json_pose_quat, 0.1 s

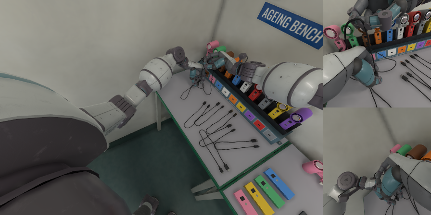R 785 198 234, -32 85 -42, 94 35 0, 0, tips 25 49 134, 29 65 136, 9 56 78. L 789 192 78, -13 -39 -91, -88 48 -8, 12, tips 21 -35 153, 23 -81 155, 8 -54 93. Base. Camera 108 39 743, 47 31 -82, 54 -84 0
{"right": {"position": [0.785, 0.198, 0.234], "rotation": [0.442, -0.480, -0.693, -0.306], "gripper": 0.000, "thumb": [0.025, 0.049, 0.134], "index": [0.029, 0.065, 0.136], "middle": [0.009, 0.056, 0.078]}, "left": {"position": [0.789, 0.192, 0.078], "rotation": [0.161, 0.493, -0.844, 0.140], "gripper": 0.012, "thumb": [0.021, -0.035, 0.153], "index": [0.023, -0.081, 0.155], "middle": [0.008, -0.054, 0.093]}, "base": [0.000, 0.000, 0.000]}

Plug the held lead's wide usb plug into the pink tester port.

{"right": {"position": [0.784, 0.198, 0.234], "thumb": [0.025, 0.058, 0.129], "index": [0.030, 0.055, 0.130]}, "left": {"position": [0.784, 0.197, 0.078], "rotation": [0.161, 0.493, -0.843, 0.140], "gripper": 0.011, "middle": [0.008, -0.054, 0.094]}}
